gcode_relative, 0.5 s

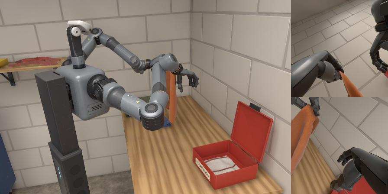R 513 -334 411, 18 -2 -98, 98 -10 18, 61, tips 17 8 124, 27 85 125, 6 85 125, -16 85 121. L 577 -163 495, 60 -65 -47, -32 34 -88, 0, tips 13 -40 124, 24 -51 124, 6 -49 125, -13 -48 121. Base. Camera -415 -1124 844, 58 73 -37, 77 -64 -6

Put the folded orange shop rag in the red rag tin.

T1 G91 G1 X-7.1 Y-31.7 Z11.6 A-0.2 B-3.7 C1.4 S60.8
